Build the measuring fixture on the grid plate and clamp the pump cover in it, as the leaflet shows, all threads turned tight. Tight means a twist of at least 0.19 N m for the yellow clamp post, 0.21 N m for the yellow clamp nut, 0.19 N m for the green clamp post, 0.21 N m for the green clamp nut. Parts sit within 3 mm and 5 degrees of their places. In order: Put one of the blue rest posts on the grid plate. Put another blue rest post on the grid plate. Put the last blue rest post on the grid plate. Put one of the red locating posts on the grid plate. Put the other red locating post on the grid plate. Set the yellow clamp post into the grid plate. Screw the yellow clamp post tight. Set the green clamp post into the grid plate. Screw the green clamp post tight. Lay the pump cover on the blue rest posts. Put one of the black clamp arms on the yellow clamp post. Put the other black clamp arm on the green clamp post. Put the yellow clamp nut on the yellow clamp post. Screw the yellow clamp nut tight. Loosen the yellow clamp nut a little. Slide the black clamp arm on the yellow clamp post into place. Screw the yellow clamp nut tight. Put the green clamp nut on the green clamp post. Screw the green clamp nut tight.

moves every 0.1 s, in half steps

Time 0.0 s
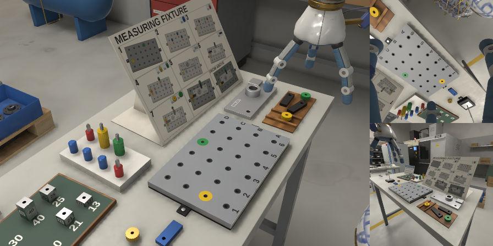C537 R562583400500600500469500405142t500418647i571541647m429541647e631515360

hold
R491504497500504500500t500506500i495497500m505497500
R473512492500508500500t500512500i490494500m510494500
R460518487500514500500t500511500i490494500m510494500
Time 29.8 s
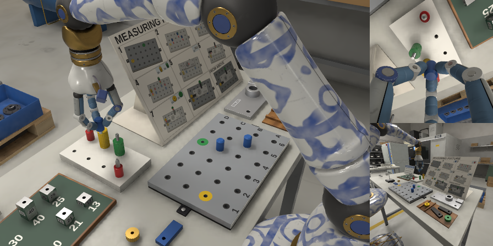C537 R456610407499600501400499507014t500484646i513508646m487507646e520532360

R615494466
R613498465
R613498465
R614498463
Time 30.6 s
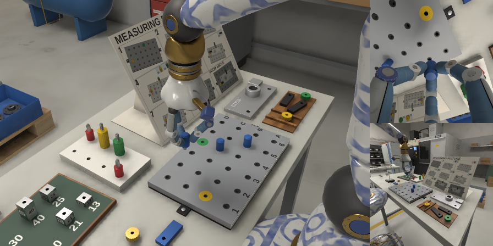C537 R504612391499600501400499507014t500484646i513508646m487507646e560515344

R587552472
R567568480i486490492m514491492
R538564489
R515548495
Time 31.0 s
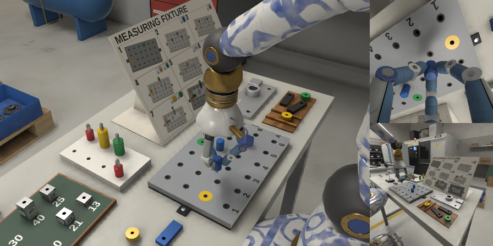C537 R518624387499600500400499507014t500484646i513507646m487507646e566515341

R503528499
hold
hold
hold
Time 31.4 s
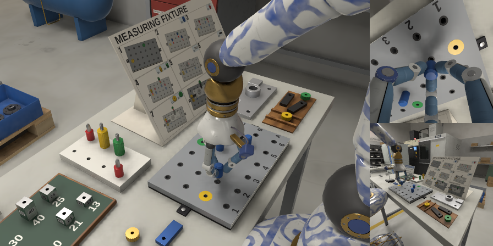C537 R519628387500600500400500507014t500484646i513507646m487507646e564515343

hold
R500502500
R498504499
R497508501
R500508500
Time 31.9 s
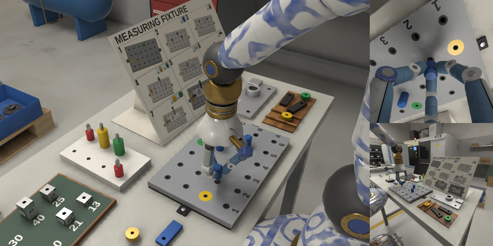C537 R518629387500600500400500507014t500484646i513507646m487507646e563515343

R500508500
R500508500
R500510500
R500510500
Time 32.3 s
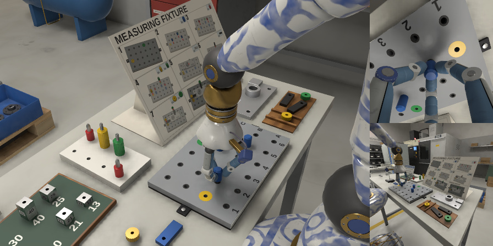C537 R518631387500600500400500507014t500484646i513507646m487507646e561515344

R500508500
R500508500
R500508500
R500508500
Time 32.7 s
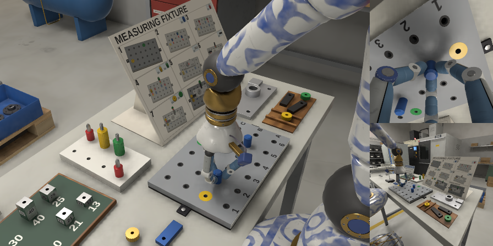C537 R518633387500600500400500507014t500484646i513507646m487507646e560515345

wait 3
Rt500509496i489493494m510493495
Rt500503498i496498498m503498498
Rt500499500i501500500m499500500
Rt500499500i501501500m499501500
Rt500498500i502501500m499501500
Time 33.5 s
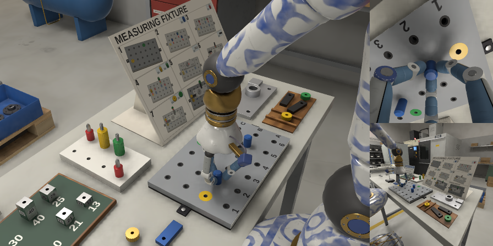C537 R518633387500600500400500507019t500482646i515509646m485508646e560515345

Rt500498500i502501500m498501500
Rt500495500i505503500m495503500
hold
hold
hold
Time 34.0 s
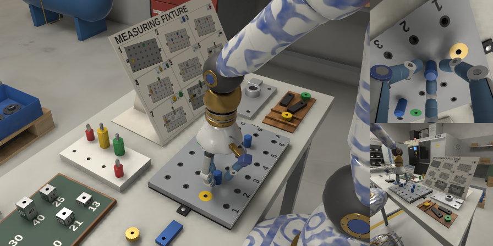C537 R518633387500600500400500507029t500477646i519511646m481511646e559515345

hold
Rm499501500
R500494500
R500476500
R497454501
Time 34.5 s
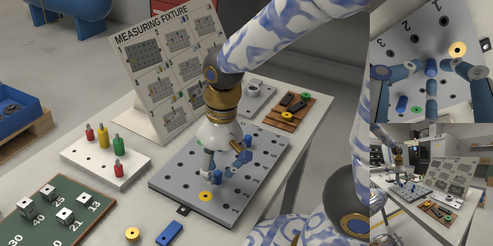C537 R518630387500600500400500507030t500477646i520511646m480512646e561515344

R482430504
R462414505
R433422507
R407442510
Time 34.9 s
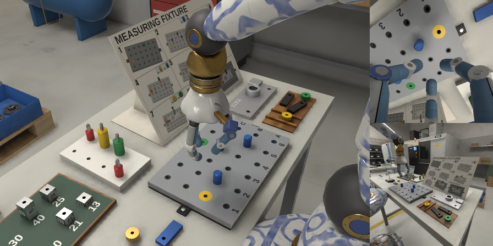C537 R508613388500600500400500507030t500477646i520511646m480512646e565515342

R389468512
R382486514
R380498513
R380504513
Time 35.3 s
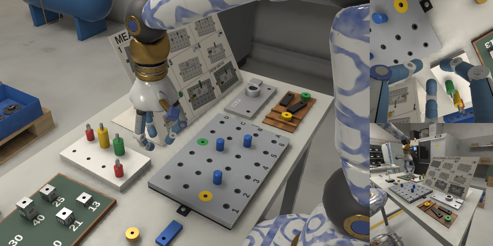C537 R484610391501600500400501507030t500477646i520511646m480512646e547517348

R384510513
R396516511
R426522509
R456524505
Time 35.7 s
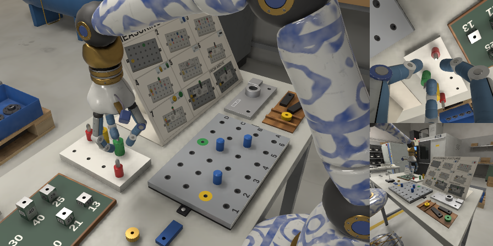C537 R466613393501600500400501507030t500477646i520511646m480512646e530524354

R480516501
hold
R500502500
hold
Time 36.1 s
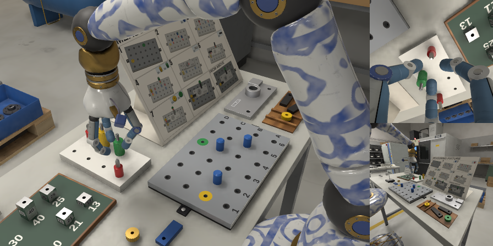C537 R463615393500600500400500507030t500477646i520511646m480512646e528526354

R500504500
R501520498
R503542499
R503560499e478512501
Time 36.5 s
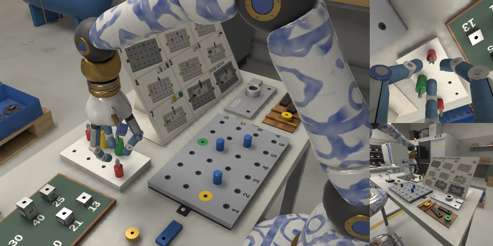C537 R464621393500600500400500507030t500477646i520511646m480512646e527526355

R501566498
R501554498
R502538501
R502518501
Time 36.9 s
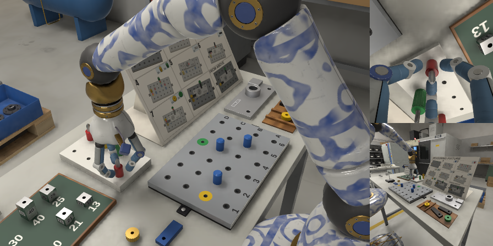C537 R464631393500600500400500507030t500477646i520511646m480512646e523529356

hold
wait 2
Rt500503500i496498500m503498500
R498500499
Rt500503500i496498500
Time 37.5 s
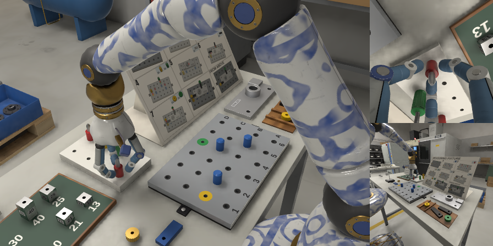C537 R464632393500600500400500507026t500479646i517510646m482511646e523529356

Rt500503501i496497500m503498501
Rt500503501i496497500m503498501
Rt500504500i496497500m504498500
Rt500505500i495498500m505497500
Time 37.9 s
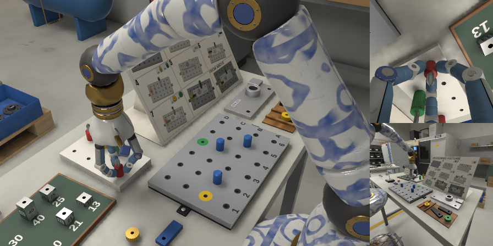C537 R463632393500600500400500507018t500482647i514508647m485509647e523529356

Rt500501500i500500499m503498500
Rt500505497i493496496m507496496
Rt500509495i487492492m512493492
hold
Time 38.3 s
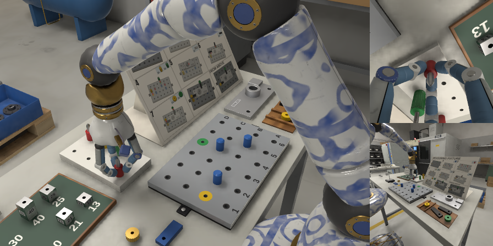C537 R463632393500600500400500507015t500483646i513507646m486508647e523529356

Rt500509496i488493494m511493494
Ri489494494
hold
hold
